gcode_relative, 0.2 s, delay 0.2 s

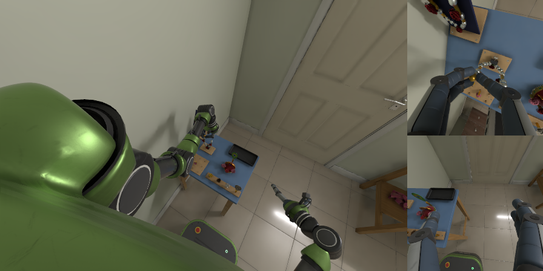R 465 -189 275, 76 11 -64, 14 -99 0, 126, tips 0 -75 146, 12 74 147, -12 74 147. L 596 347 153, -6 31 -95, 18 -93 -32, 1, tips 0 10 145, 12 -9 146, -12 -9 146. Base. Head 32 56. Camera 94 38 1024, 47 30 -83, 54 -84 0

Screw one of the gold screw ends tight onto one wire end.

T2 G91 G1 X-1.3 Y0.6 Z-0.5 A-0.2 B0.0 C-17.9 S0.0
